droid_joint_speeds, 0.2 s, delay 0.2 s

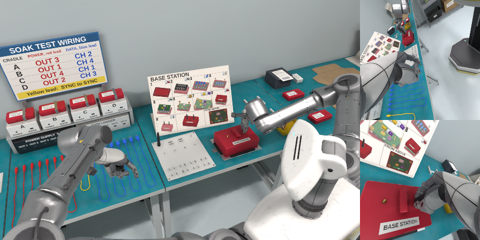R joints 78 78 -93 132 48 -84 121, 581 -340 81, 0 1 -100, 75 -66 0, 6, tips 16 37 134, 25 62 135, 6 57 134, -11 47 60. L joints 115 91 -104 117 134 -63 -49, 512 321 231, 0 15 -99, -6 99 14, 0, tips 27 -85 102, 31 -119 131, 6 -44 70, -11 -41 63. Torso joints 623. Base. Camera -113 455 998, 65 -40 -65, -54 -84 -1

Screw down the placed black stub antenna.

[0.00, -0.01, 0.01, -0.01, 0.03, -0.04, 0.06, 1.00, -0.005, 0.000, -0.001, 0.000, 0.000, 0.000, 0.000, 0.000, 0.000, 0.000, 0.000, 0.000, 0.00, 0.00, 0.00, 0.00, 0.00, 0.00, 0.00, 1.00, 0.000, 0.000, 0.000, 0.000, 0.000, 0.000, 0.000, 0.000, 0.000, 0.000, 0.000, 0.000, -0.001, -0.001, 0.000, 0.00]
